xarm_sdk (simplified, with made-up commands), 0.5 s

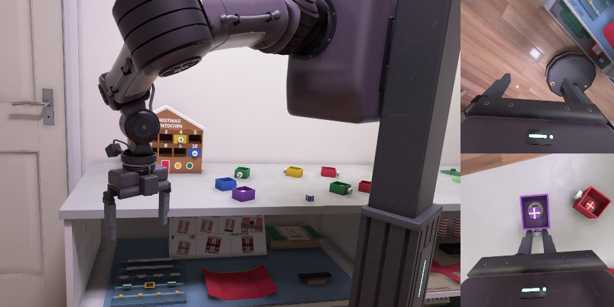R 119 -677 70, -25 21 -95, 66 75 0, 20. L 270 387 72, 0 0 -100, 0 -100 0, 110. Base. Camera -323 771 372, 66 -72 -20, -73 -68 6
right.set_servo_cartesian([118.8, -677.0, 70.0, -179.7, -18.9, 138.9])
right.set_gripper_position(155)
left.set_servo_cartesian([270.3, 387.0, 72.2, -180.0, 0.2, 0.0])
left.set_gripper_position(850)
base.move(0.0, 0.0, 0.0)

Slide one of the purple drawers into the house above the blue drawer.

right.set_servo_cartesian([152.5, -638.3, 74.1, -180.1, -19.0, 171.9])
right.set_gripper_position(94)
left.set_servo_cartesian([270.3, 387.1, 72.2, -180.1, 0.2, 0.0])
base.move(-0.1, 0.0, 0.0)
